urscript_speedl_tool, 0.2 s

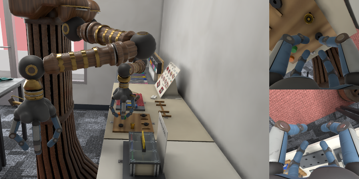R -326 446 727, 0 100 0, 93 0 37, 60, tips 0 -40 179, 40 0 179, 0 40 179, -40 0 179. L -46 558 1295, -1 100 2, 13 2 -99, 44, tips 0 32 179, 32 0 179, 0 -32 179, -32 0 178. Base. Camera 644, 2 29 96, 100 -5 0

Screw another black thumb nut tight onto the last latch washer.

speedl(in_tool([0.000, 0.000, 0.000, 0.00, 0.00, 0.00]), a=5) # right
rq_move(177) # right
set_thumb([0.000, 0.000, 0.000]) # right
set_index([0.000, 0.000, 0.000]) # right
set_middle([0.000, 0.000, 0.000]) # right
set_ring([0.000, 0.000, 0.000]) # right
speedl(in_tool([-0.027, 0.072, 0.068, -0.04, -0.03, -0.53]), a=5) # left
rq_move(197) # left
set_thumb([0.000, 0.000, 0.000]) # left
set_index([0.000, 0.000, 0.000]) # left
set_middle([0.000, 0.000, 0.000]) # left
set_ring([0.000, 0.000, 0.000]) # left
set_base([0.000, 0.000, 0.00])
